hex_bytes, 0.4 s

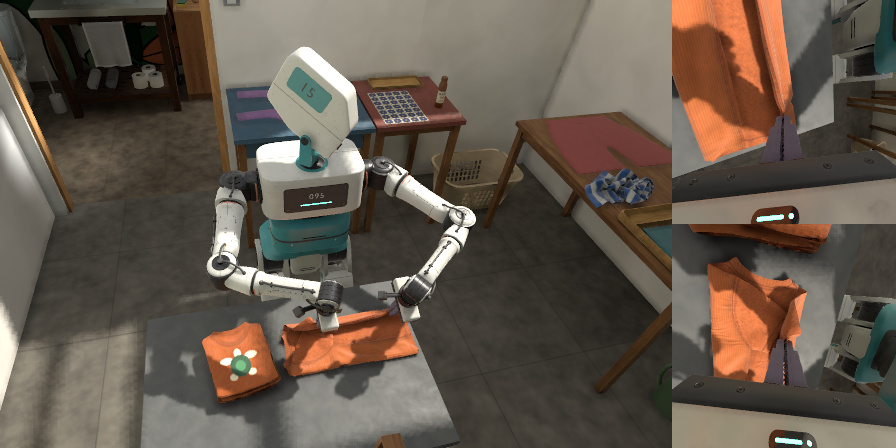R 19 1192 817, -8 95 31, -23 -32 92, 3. L 256 1218 889, -9 92 37, -22 -38 90, 2. Base. Camera 2069, 4 68 73, 100 -6 0

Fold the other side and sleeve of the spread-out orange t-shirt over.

8066FF88364C7F87FEFFF80475883B66D7FA7FAFFB800800800
